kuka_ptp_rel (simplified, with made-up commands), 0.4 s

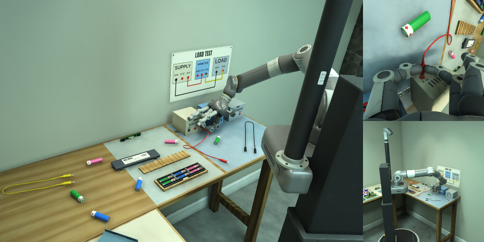R joints 14 78 49 78 -33 64 -122, 569 317 33, -38 52 -77, -45 62 64, 3, tips 0 -15 159, 30 99 175, 0 11 160, -30 108 170. Torso joints 835. Base. Camera -712 508 753, 88 -5 -47, -2 -100 6

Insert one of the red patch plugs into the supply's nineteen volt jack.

PTP_REL {A1 -1.12, A2 0.67, A3 -0.10, A4 -2.33, A5 -0.19, A6 1.36, A7 -0.52}
GRIP(0.0)
SET_index({index_x 0.0, index_y -1.9, index_z 1.5})
